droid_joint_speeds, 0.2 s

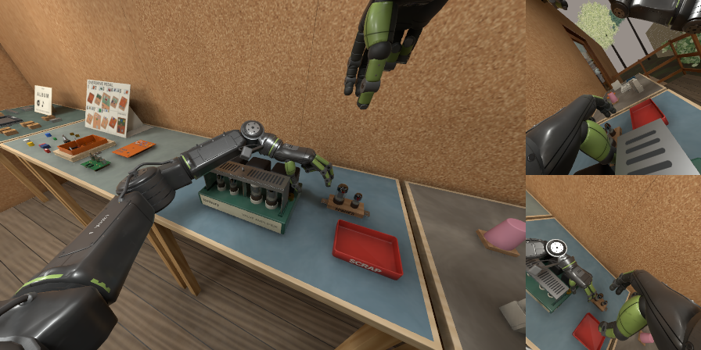R joints 141 21 -87 84 -77 99 -116, 420 -51 388, 0 0 -100, 100 0 0, 61, tips 15 9 124, 24 85 126, 6 85 125, -10 40 66, -21 39 60. L joints 81 27 -70 72 138 -65 -58, 506 -21 129, -16 -52 -84, 5 85 -53, 70, tips 15 -5 125, 24 -90 125, 6 -91 125, -10 -41 66, -21 -39 59. Torso joints 322. Camera 107 21 445, 78 19 -60, 24 -97 0

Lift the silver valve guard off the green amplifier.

[-0.01, 0.01, 0.00, 0.02, 0.00, -0.01, 0.01, 0.37, 0.000, 0.000, 0.000, 0.000, 0.000, 0.000, 0.000, 0.000, 0.000, 0.000, 0.000, 0.000, 0.000, 0.000, 0.000, 0.23, -0.03, 0.02, -0.05, 0.06, -0.09, 0.18, 0.28, 0.002, 0.003, 0.003, 0.000, 0.013, 0.000, 0.000, 0.009, 0.000, 0.000, 0.000, 0.000, 0.000, 0.000, 0.000, 0.005]
